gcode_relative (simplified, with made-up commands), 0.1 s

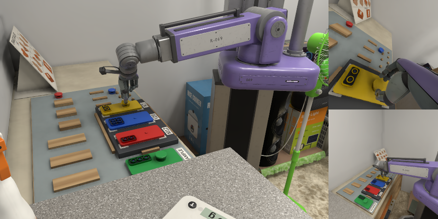R 127 -503 79, 0 0 -100, -97 -25 0, 30, tips 15 25 122, 24 70 123, 6 70 123, -8 31 78, -18 32 70. Base. Camera 1094 -257 526, -89 -8 -45, -9 100 0

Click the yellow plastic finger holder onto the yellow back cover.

G91 G1 X0.0 Y0.0 Z0.0 A0.0 B0.0 C0.0 S11.5
M100 (thumb) 0.0 3.4 0.0
M100 (index) 0.0 -2.6 0.0
M100 (middle) 0.0 -1.9 0.0
